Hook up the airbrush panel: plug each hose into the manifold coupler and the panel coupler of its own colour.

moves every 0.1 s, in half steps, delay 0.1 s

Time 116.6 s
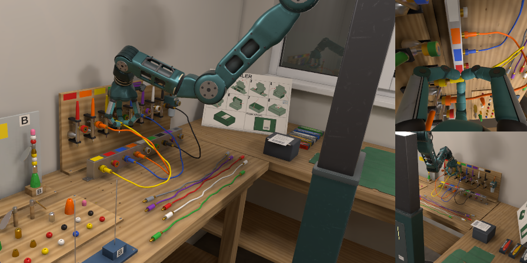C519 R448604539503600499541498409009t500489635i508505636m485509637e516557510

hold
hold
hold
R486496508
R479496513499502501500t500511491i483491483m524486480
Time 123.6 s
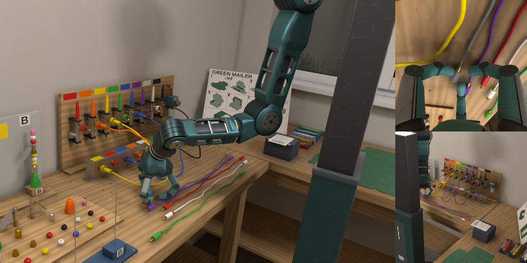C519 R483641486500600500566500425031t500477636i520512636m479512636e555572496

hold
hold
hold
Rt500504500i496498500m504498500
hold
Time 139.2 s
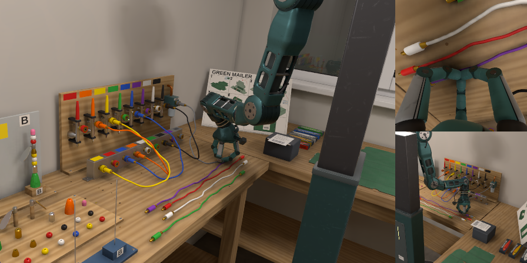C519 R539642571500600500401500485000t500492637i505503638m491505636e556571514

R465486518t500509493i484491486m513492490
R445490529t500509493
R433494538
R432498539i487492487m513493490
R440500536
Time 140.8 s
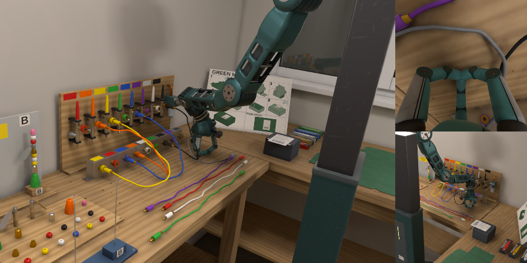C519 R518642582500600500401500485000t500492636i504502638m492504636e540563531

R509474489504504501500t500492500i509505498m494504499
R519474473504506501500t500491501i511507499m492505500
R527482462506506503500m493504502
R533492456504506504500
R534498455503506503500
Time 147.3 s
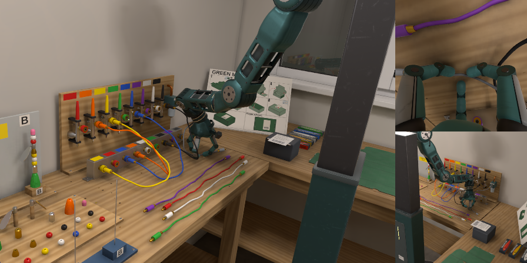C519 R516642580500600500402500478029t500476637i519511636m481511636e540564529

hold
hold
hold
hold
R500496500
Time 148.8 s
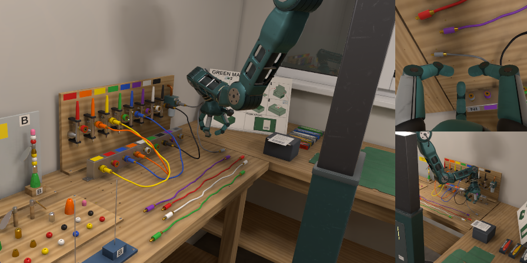C519 R528623590503600503402504479032t500476637i521512636m479512637e545565529

R539536537504524496500
R528530526504522496500
R518520516503516497500
R507510507501508499500
R501506501
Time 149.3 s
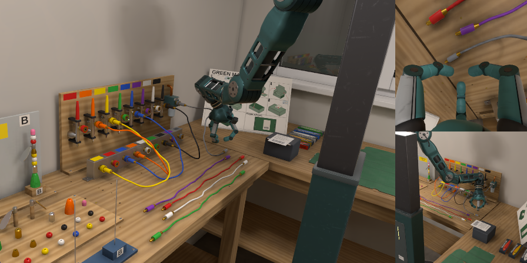C519 R536631598506600504400506497032t500476637i521512636m479512637e545562538

hold
hold
hold
hold
R511506492500488500500
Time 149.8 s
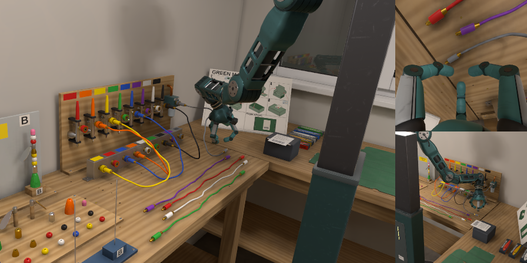C519 R537632598506600504400507498032t500476637i521512636m479512637e545561538

R524514487500474500500
R530520485500470500500
R527520485500468500500
R521526487500468500500
R513530493501470499500
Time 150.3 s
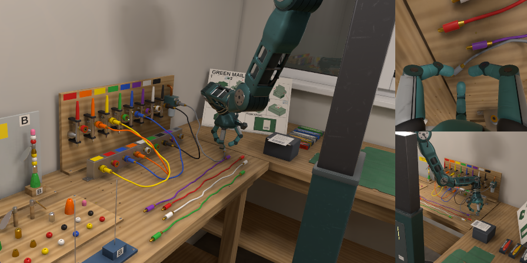C519 R543636595505600505404506474032t500476637i521512636m479512637e550566530

R506528497501482499500
R501522499
R500514500
R499508501
hold
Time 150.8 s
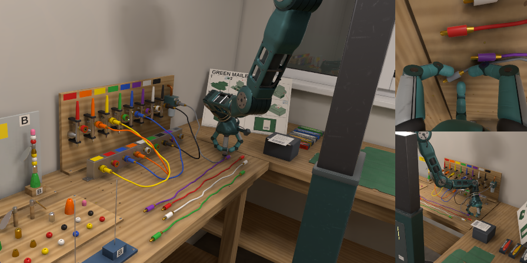C519 R544642594505600506407507463031t500476637i521512636m479512637e552568527

Ri500500501
hold
Ri500500502
R500500500501504501500
R499486501501520504500
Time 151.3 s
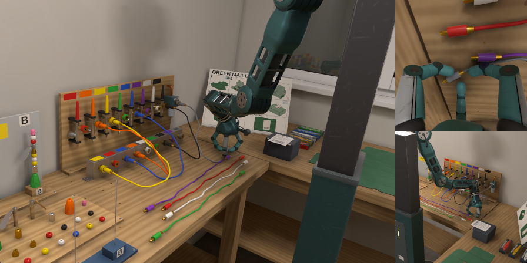C519 R544642594505600506407507463031t500476637i521512636m479512637e552567527

R497470503501540504500
R494462508503548506500
R493462513503550506500
R491466514503550506500i500500499
R491472517503546506500
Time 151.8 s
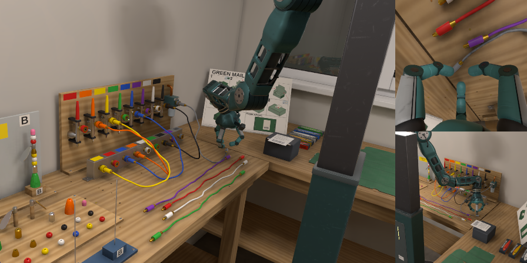C519 R542633596503600508400503501031t500476637i521512637m479512637e550565532

R494486511500528503500
R497500503499510501500
hold
hold
hold
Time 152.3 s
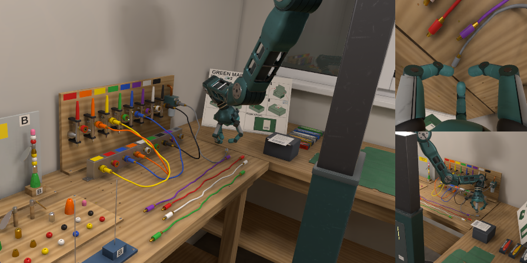C519 R541631598502600508402500518031t500476637i521512636m479512637e549563537

R506514492500494500500
R510530487500492500500
R510538487500490500500
R506536492500490500500
R503530497
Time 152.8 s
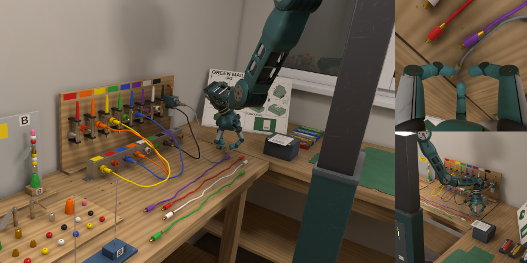C519 R543637596501600508401500512031t500476637i521512636m479512637e550564535

R500522500
R500514500
R500508500
hold
hold
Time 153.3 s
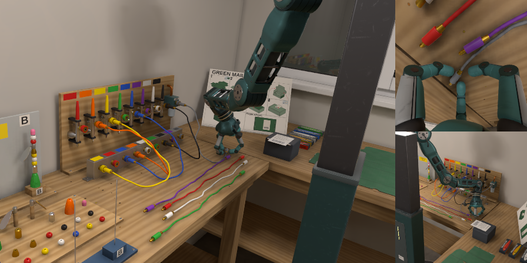C519 R543642596501600508401500511031t500476637i521512636m479512637e550564536

hold
Rt500505500i496498500m505497500
hold
Rt500505500i496498500
Rt500504500i496498500m505497500
Rt500503500i496498500m505497500
Rt500504500i496498500m505497500
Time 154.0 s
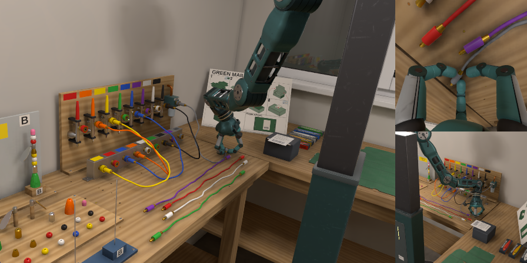C519 R543642596501600508401500511020t500482637i516509636m484509637e550564536

Rt500498500i496497500m500500499
Ri496498500
Ri496497500
Ri495497500
hold
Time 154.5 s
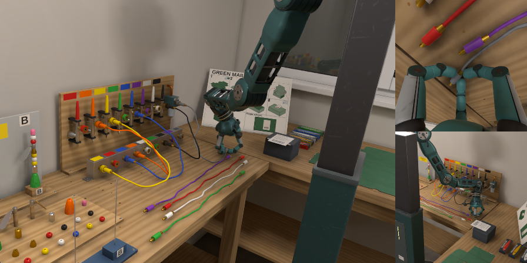C519 R543642596501600508401500511015t500481637i511506637m486508636e550564536

Rt500503499i498499498m502499499
Rt500507496i495497494m507496495
Rt500510494i491495491m511494492
Rt500510494i490494491m511494492
hold
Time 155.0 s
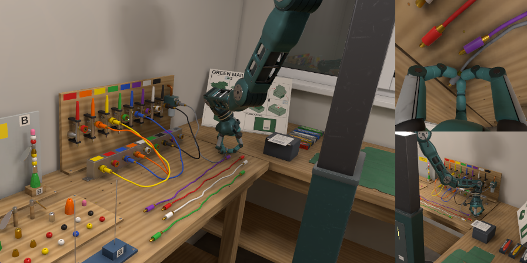C519 R543642596501600508401500511010t500482636i508504635m488507635e550564536

R500502500t500511495i490494492m510494493
R500506500
R500500500i490494491
R499490499
R500478500
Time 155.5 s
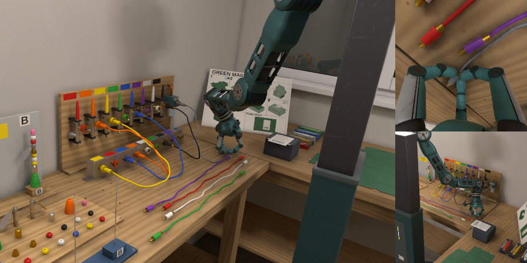C519 R543642596501600508401500511007t500482636i506503635m491505635e550564536

R500468500
R490460499499488501500
R475452497494466503500
R455452494490450504500
R438462491490446504500
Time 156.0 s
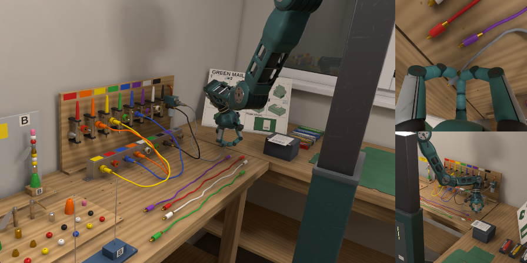C519 R541633595499600506400499499007t500482636i506503635m491505635e550565533

R427474491491446506500
R422482492491446508500
R424496497491446508500
R426514505493446510500
R435526514494446511500
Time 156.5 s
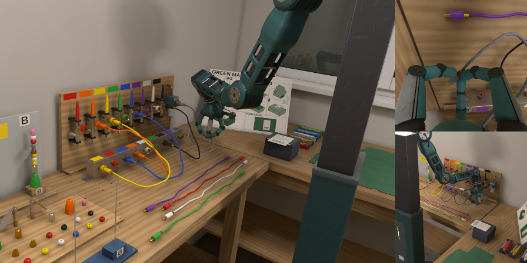C519 R521627593494600496413492451007t500482636i506503635m491505635e545564532

R448530521496448513500
R463528522497448514500
R476520518497448514500
R487512510497460511500
R494504506500480506500
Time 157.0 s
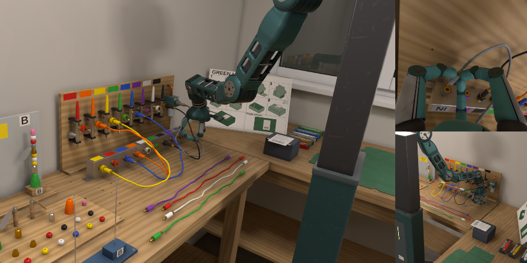C519 R508634597488598485449481416007t500482636i506503635m491505635e542561537

R499502501
R497502500501500501500
hold
R500500500
hold
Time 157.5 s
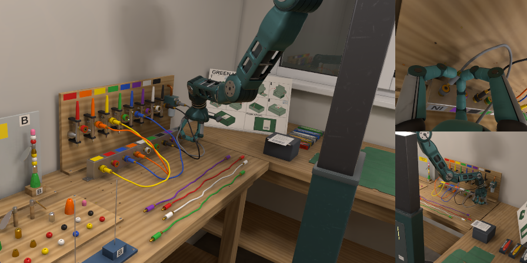C519 R507635598486598484458480412007t500482636i506503635m491505635e542561537

hold
R496500501499500499500
R490500504497498494500
R487498507
R486500508
R483498511
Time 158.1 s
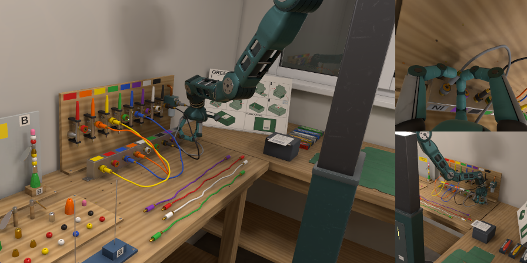C519 R506635599488598483458480412007t500482636i506503635m491505635e540559539

R484498510
R486496508
hold
hold
hold
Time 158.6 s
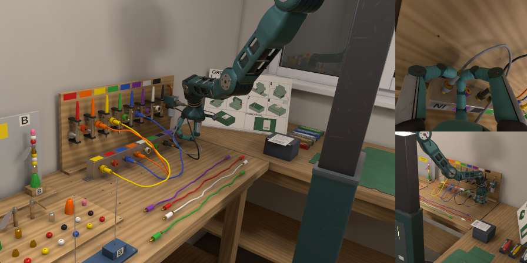C519 R504635600489598483457479412007t500482636i506503635m491505635e538557542

R484496513t500517489i483490483m516491484
R477494517501498501500t500523484i477487474m522487476
R472492520i477487473m522487475
R470490521t500523483i477487473m522487475
R467490524503498503500
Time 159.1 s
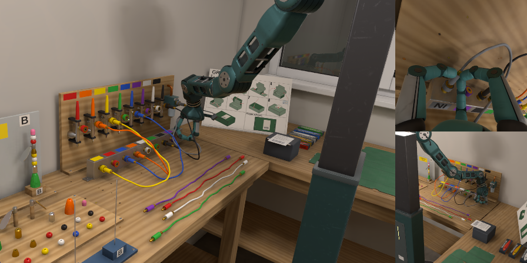C519 R503635600490598482458479412006t500482636i505503636m492505635e536556543

R462490527
hold
Rt500524483i476486472m523487474
hold
hold
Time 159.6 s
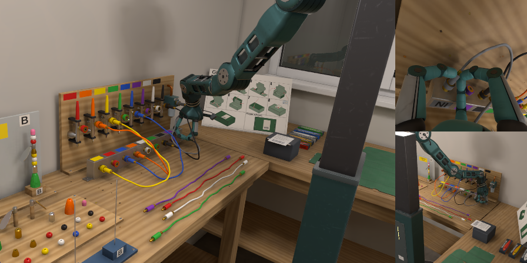C519 R502635601489598482458479412005t500482636i505503636m492505636e535554545

R482494515
R490496510501500501500
R496498504
R500498500500500500500
R501498499
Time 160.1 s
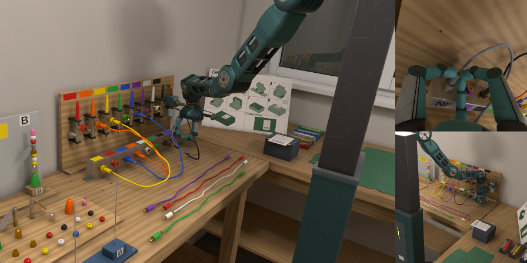C519 R502635601489598483458480412005t500482636i505503636m492505636e536556543

R506498497
Rt500524483i478487473m522487475
Ri478487473
Rt500525482i477487471m523487473
hold
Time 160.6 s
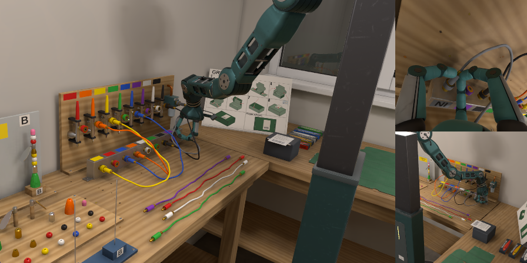C519 R502635601488598483458480412005t500482636i504502636m492504636e537557542

hold
Rt500525483i477487472m523487474
R503500500t500517488i486492482m515491483
R503498500t500504496i503502495m499500495
Rt500495500i515509500m488507500
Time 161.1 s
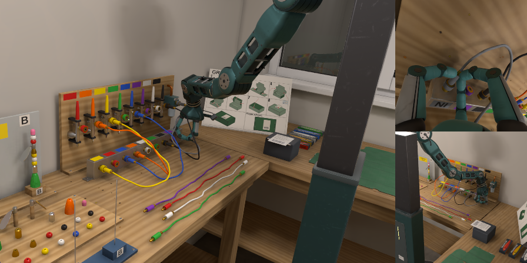C519 R503635601488598483458479412005t500482636i504502636m492504636e537557542

R503494500t500494501i517510501m486508501
R504490499t500494502i517510502m487508503
R509480494t500497501i507504501m495503501
R517468492500502500500i501501500
R535462490501512496500t500501500i498499500m501499500
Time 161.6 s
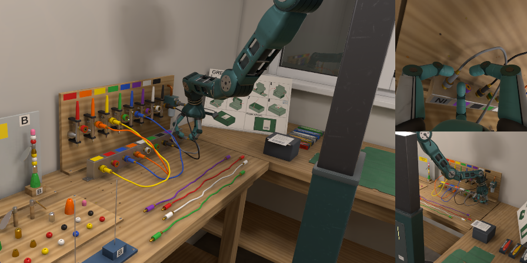C519 R504631600488598483457480412034t500475637i522513636m478513636e538558541

R555462493506522492500
R575472496509526489500
R591484495509528489500
R592496482507528490500
R586504468509528492500
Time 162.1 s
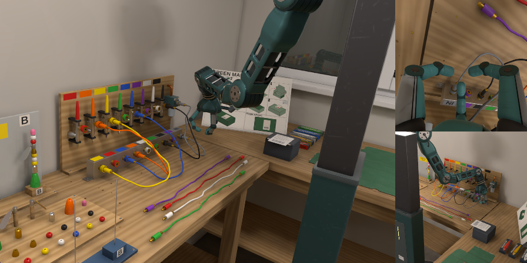C519 R523624599493599491438489422031t500476637i521512636m479512636e546564533

R577512450510528490500
R565516435510528490500
R550520434509526492500
R537522441509526492500
R523520455510528493500
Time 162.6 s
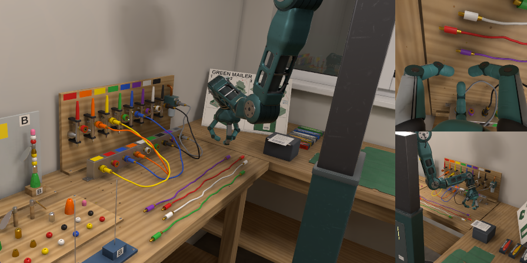C519 R541628584500600501420500440031t500476637i521512636m479512636e557571516

R512518469510526493500
R504514484506516494500
R500510494
hold
hold
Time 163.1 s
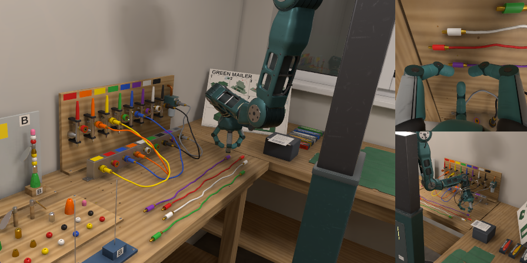C519 R543631578505600507412507453031t500476637i521512636m479512636e559572510

hold
R506514497499502501500
R510530496499506501500
R510538496500506500500
R506536497500506500500
R503528497
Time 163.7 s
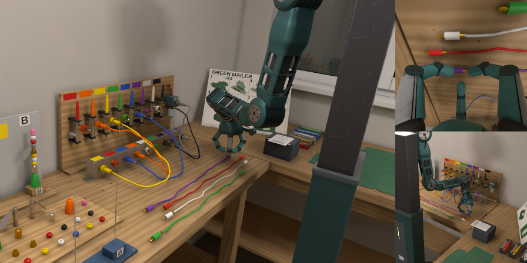C519 R545636578504600506411506455031t500476637i521512636m479512636e559572510

R501522499
R500514500
R500506500
R500502500
hold
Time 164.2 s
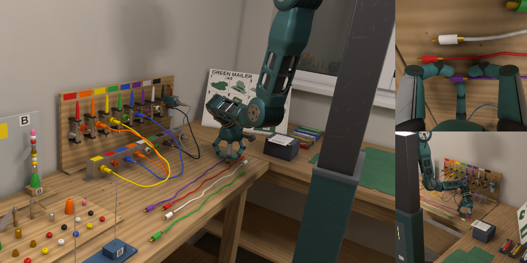C519 R545642577504600506410506457031t500476637i521512636m479512636e559572511

hold
Rt500502500i498499500m502499500
Rt500505500i496498500m504498500
Rm504498500
Rt500504500i496498500m504498500
Rt500504500i496498500m504498500
Rt500504500i496498500m504498500
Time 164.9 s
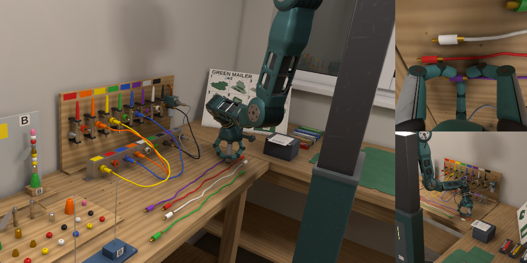C519 R545642577504600506410506457023t500481637i517510636m483510636e559572511

Rt500504500i496498500m504497500
Rt500499500i496498501m500500499
Ri496498500m499500499
Rt500502498i498499498m503498498
Rt500507496i494497495m509495495
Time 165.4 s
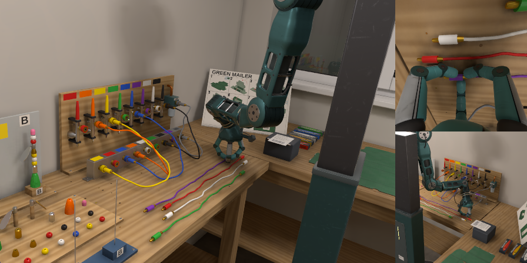C519 R545642577504600506410506457015t500484637i512507637m485509637e559572511

Rt500510494i491495492m513493492
Ri491495493
Rt500508495i491495493m513492492
R500502500
R500504500t500508495i491495493m514492491
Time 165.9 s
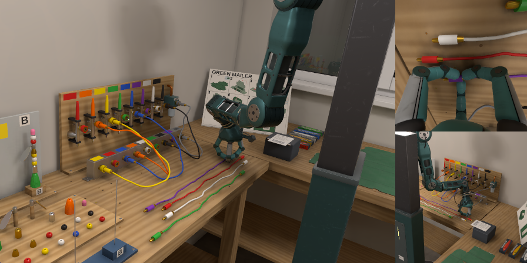C519 R545642577504600506410506457010t500488635i509505635m486508636e559572511

R499504501m515491491
R500496500i491495493
R500484500t500508494i490494492m516491490
R500472500
R497464500500496500500
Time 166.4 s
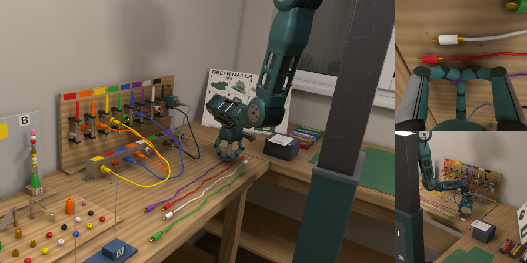C519 R545642577504600506410506457009t500489636i509505635m485508636e559572510

R480456500501476499500
R463454500500454497500
R445466501499444496500
R432482502499442496500
R425492507499442496500
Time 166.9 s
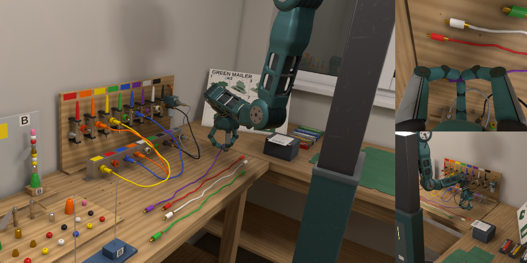C519 R538631577504600507426508434009t500489636i508505635m485509636e560572508

R424496511499442496500
R425500518500442497500
R431504524500444497500
R432506531499444496500
R433508532500442494500
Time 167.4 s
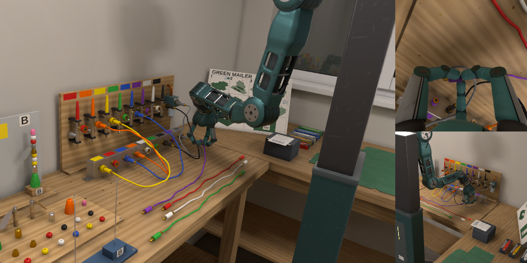C519 R518630581505600509471510405009t500489636i508505635m485509636e555572511

R440512531499442496500
R452516525499444496500
R466514520500444497500
R480512511500446497500
R491508506500466497500
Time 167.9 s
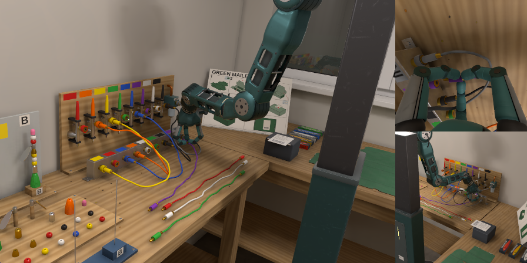C519 R503633589505599510524509403009t500489636i508505635m485509636e549570518

R496506501
hold
hold
hold
hold
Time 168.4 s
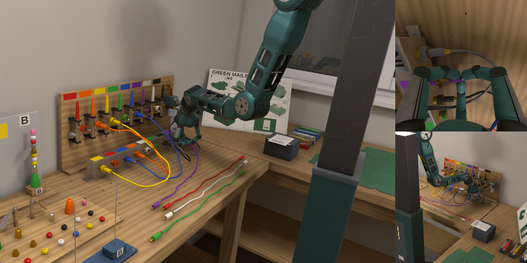C519 R502635590505599511539508408009t500489636i508505635m485509636e549569518

R494500503
R487502507501498499500
R483502508
R483502508
R482498510
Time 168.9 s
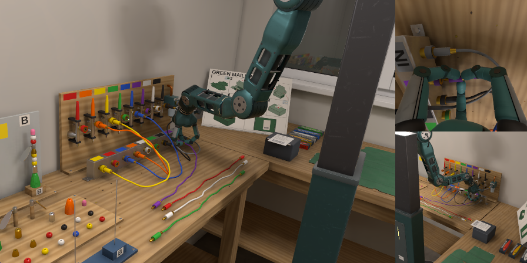C519 R500635591505599511539509408009t500489636i508505635m485509636e548569520

R483498511
R486498508500500500500
hold
hold
hold
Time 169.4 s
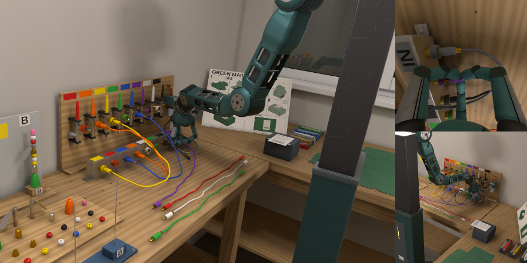C519 R498635592505599511539508408008t500489635i508504635m485509636e545568522

R484496510
R479494513500502500500t500513490i484491485m523487483
R473492515t500518485i478487476m529483474
R467492518t500518484i478487475m530483473
R465490521t500519483m530482472
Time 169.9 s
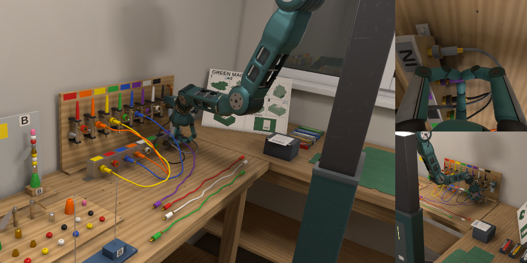C519 R497635592506599511538508408007t500491635i507504635m485509636e544567523

R462488524501502501500i477487474
R462490524
hold
Rt500518482i477487474m532482471
hold
